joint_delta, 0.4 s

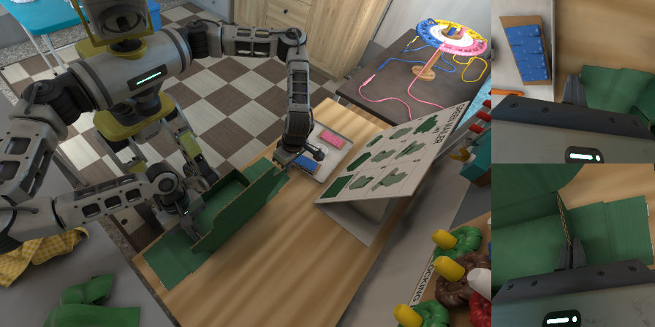R joints 87 45 -99 120 -123 77 -98, 451 -152 18, 43 -1 -90, -2 -100 0, 3. L joints 95 42 -106 93 91 -77 47, 487 203 12, 4 1 -100, -7 -100 -1, 0. Torso joints 270. Base. Camera 676 -244 687, -36 44 -82, 72 69 6

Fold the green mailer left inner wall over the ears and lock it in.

R492494487489490487504501 L524573474637381621600500 T497 B500500500
